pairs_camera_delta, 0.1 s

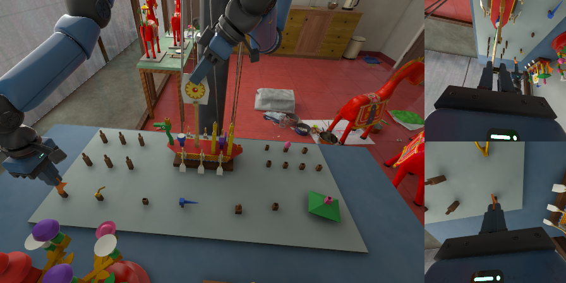R -441 106 526, -9 71 69, -7 69 -72, 3. L -43 -174 507, -61 55 58, -7 68 -73, 16. Base. Camera 560, 4 -72 -69

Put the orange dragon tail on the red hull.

R: position x=+0 y=+0 z=+0 rotation rx=-0.1 ry=+0.0 rz=+0.1 grip=-3 | L: position x=+0 y=+2 z=+1 grip=-6 | base forward=+0 left=+0 turn_left=+0.0
